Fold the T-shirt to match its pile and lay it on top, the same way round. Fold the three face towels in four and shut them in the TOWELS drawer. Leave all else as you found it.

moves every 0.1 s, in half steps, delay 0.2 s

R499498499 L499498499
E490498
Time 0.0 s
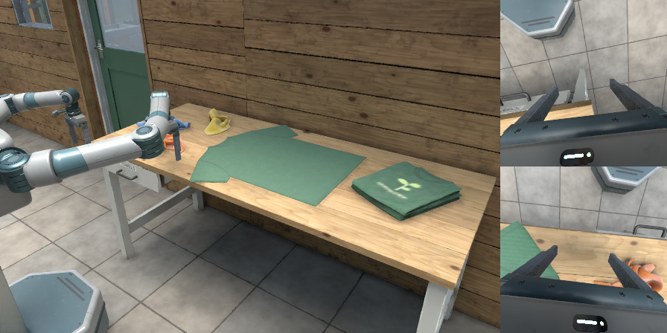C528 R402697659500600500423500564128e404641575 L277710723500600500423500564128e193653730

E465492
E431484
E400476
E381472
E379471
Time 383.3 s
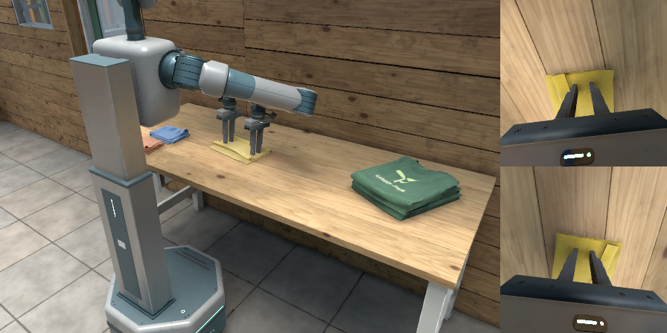C528 R501707678490599490430486430029e545620611 L468707714490599490570514570029e403607754

R495500498 L497502497502500499500
R494502496503500497508 L494502496503500497508
R492502494 L491502493505500496500
R491502493505500496507 L490504491504500494507
R488500489503500497500 L488502489
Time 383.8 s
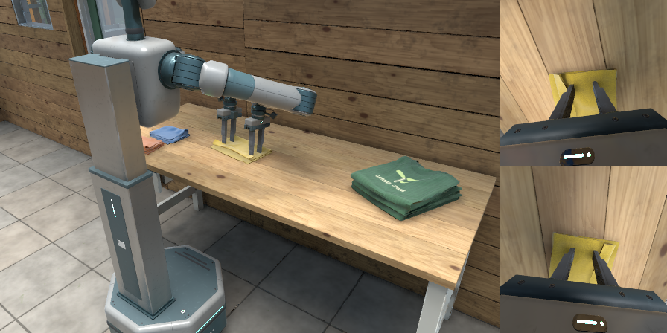C528 R501707678490599491430487430045e545620611 L467707713491599491570513570045e403607754

R488500489503500497508 L488502489501500497508
R487498488 L488500489
R490500489501500497507 L488500489502500499507
R490500489 L488500489
R490500489500500500507 L486498490500500500507
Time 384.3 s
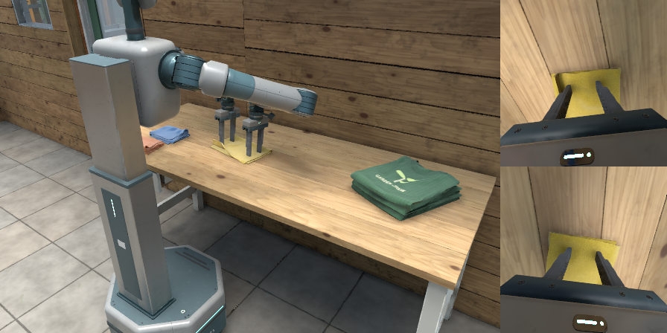C528 R499706677492599493430490430067e545621609 L466707712493599493570510570067e402607754

R488500489498500501500 L486498490
R489500491498500501508 L487498492498500501508
R489500491 L489500491
R489500491498500501507 L489500491498500501507
R488498489 L488500489
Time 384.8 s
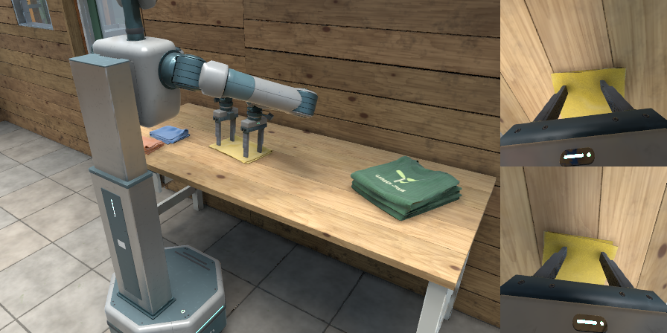C528 R498706675493599493430490430082e545621608 L464706710493600493570510570082e401606755

R488500489499500503507 L488500489499500503507
R488500489 L488500489
R488500489500500500508 L489500491500500500508
R488500489 L488502489
R488502489501500497500 L488502489501500497500
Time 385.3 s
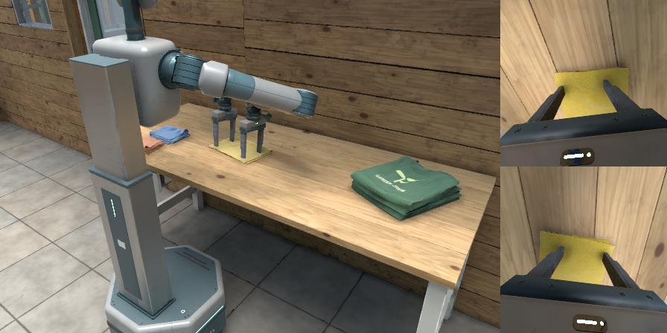C528 R496706673492599493430490430105e545621608 L462706708493599493570510570104e400607755

R489502491
L492502494502500499500
R494500496
R497500497500500500500
hold
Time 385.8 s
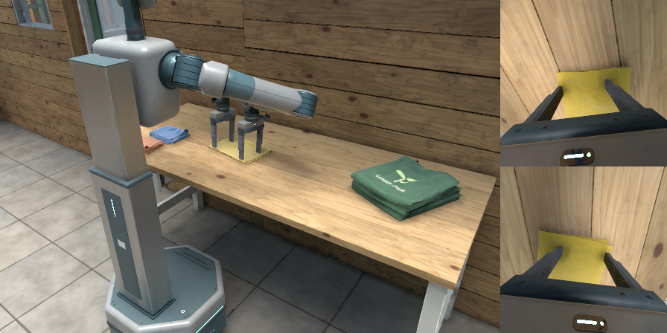C528 R495706672494600494429491430105e545622607 L461706707494600494571508570104e400607755

hold
R496494499500500500490 L497496497500498500490
R496470499503500497500 L497470497503496497500
R497446499506500494494 L497446499506490494494
R501440497507500491500 L498440501506478494500
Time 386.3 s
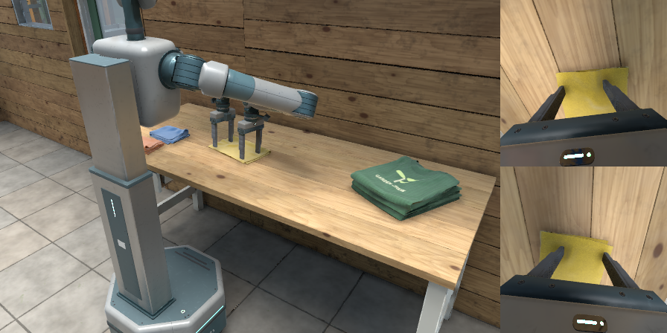C528 R495705672494600494429492430095e545621607 L461706707495600495570508571094e400606756

R506450492504500494496 L497452503505466496495
R510462486503500497500 L498468505504456499500
R519470481501500497496 L498476511502452499494
R524470477 L500478513502452499500
R530470471501500497495 L498478513502452499494e491492505
